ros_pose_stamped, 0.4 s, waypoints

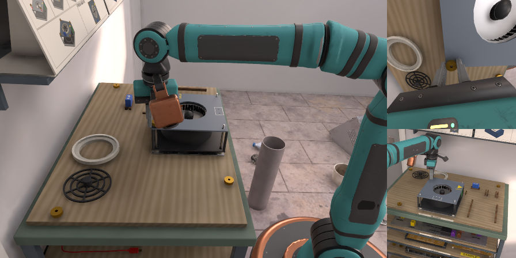R 659 -77 123, 0 1 -100, -96 -30 0, 24. Camera 528 585 560, 3 -83 -56, -99 -8 7
pose: {position: {x: 0.6595, y: -0.0772, z: 0.1229}, orientation: {x: -0.805, y: 0.593, z: 0.003, w: 0.002}}
gripper: {position: 0.0239}

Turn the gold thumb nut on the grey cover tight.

pose: {position: {x: 0.6597, y: -0.0778, z: 0.1225}, orientation: {x: -0.432, y: 0.902, z: 0.004, w: -0.003}}
gripper: {position: 0.0181}
